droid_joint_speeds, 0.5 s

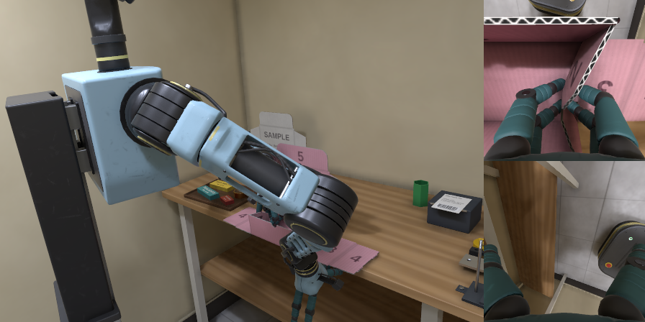R joints 48 39 -105 89 -153 41 66, 416 -153 739, 34 12 -93, -88 -31 -36, 112, tips 19 -93 114, 19 94 113, -19 94 113, -19 -95 113. L joints 55 29 -86 72 65 -68 -31, 488 157 816, 0 -1 -100, -21 98 -1, 0, tips 17 7 129, 19 -5 129, -19 -4 129, -19 10 129. Torso joints 811. Base. Camera -122 -810 1410, 45 84 -31, 86 -50 -10

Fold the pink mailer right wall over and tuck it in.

[0.40, 0.15, -0.29, 0.07, 0.55, -0.32, -0.87, 0.00, 0.000, 0.000, 0.000, 0.000, 0.000, 0.000, 0.000, 0.000, 0.000, 0.000, 0.000, -0.002, 0.00, 0.00, 0.00, 0.00, 0.00, 0.00, 0.00, 1.00, 0.000, 0.000, 0.000, 0.000, -0.002, 0.002, 0.000, 0.000, 0.000, 0.000, 0.000, 0.000, 0.001, 0.000, 0.000, 0.000]
